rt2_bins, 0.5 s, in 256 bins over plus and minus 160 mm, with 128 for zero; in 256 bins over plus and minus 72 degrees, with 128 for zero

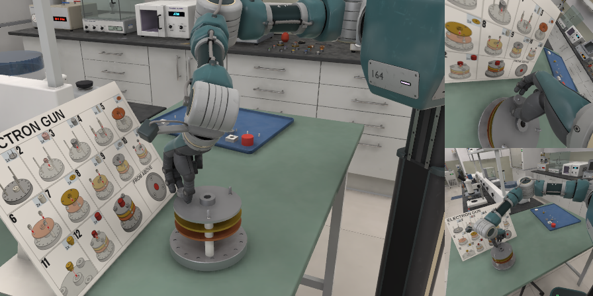R 565 -35 117, 0 1 -100, 6 -100 -1, 33, tips 15 22 124, 24 70 125, 6 71 125, -10 40 66, -21 39 59. Base. Camera 805 635 523, -40 -82 -41, -90 44 -1

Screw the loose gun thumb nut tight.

0 125 128 128 128 128 213 255 129 141 125 127 123 127 128 122 126 129 128 126 128 128 127 128 128 128
